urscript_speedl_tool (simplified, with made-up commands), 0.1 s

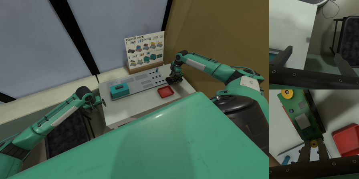R 361 639 596, -1 100 0, 7 0 -100, 19. L -284 648 260, 0 100 0, -91 0 -41, 110. Base. Camera 1494, 0 83 55, 100 0 0

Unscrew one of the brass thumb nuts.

right: speedl(in_tool([0.000, 0.000, 0.000, -0.02, 0.01, -2.12]), a=5)
right: rq_move(254)
left: speedl(in_tool([0.000, 0.000, 0.000, 0.00, 0.00, 0.00]), a=5)
left: rq_move(0)
set_base([0.000, 0.000, 0.00])
